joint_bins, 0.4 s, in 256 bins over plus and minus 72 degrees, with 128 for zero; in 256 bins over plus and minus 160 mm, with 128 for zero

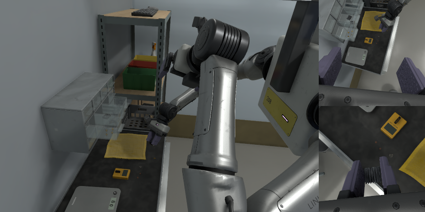R joints 38 51 -69 98 -120 38 -6, 509 -223 210, 38 46 -80, 77 -64 1, 28. L joints 68 37 -33 133 -95 87 -4, 406 93 676, 34 -69 -63, -93 -15 -33, 94. Torso joints 641. Camera 427 598 856, 6 -88 -47, -99 -9 5

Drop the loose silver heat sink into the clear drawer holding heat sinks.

136 130 137 148 114 156 166 0 128 128 128 128 128 128 128 255 128
